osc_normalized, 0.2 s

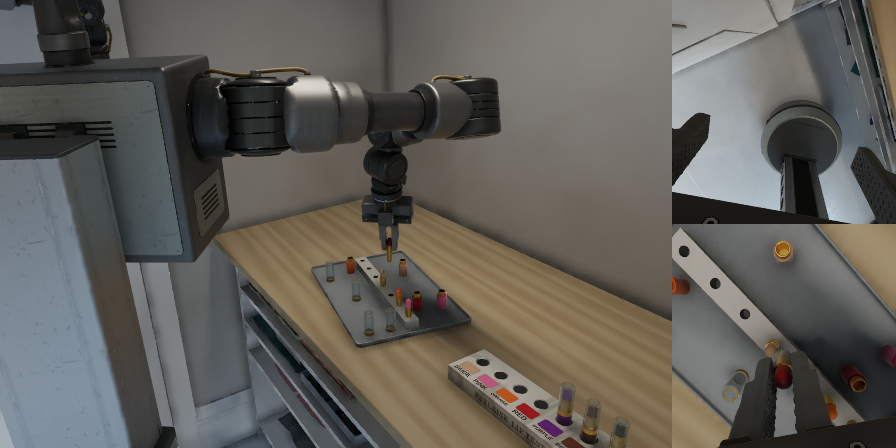R 477 -433 135, 17 -2 -98, -12 -99 0, 13. L 578 258 434, 0 0 -100, 0 -100 0, 110. Camera -712 -467 675, 92 12 -38, 11 -99 -5

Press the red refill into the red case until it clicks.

[-0.207, -0.166, -0.078, 0.001, -0.006, -0.083, 1.00, 0.000, 0.000, 0.000, 0.000, 0.000, 0.000, -1.00]
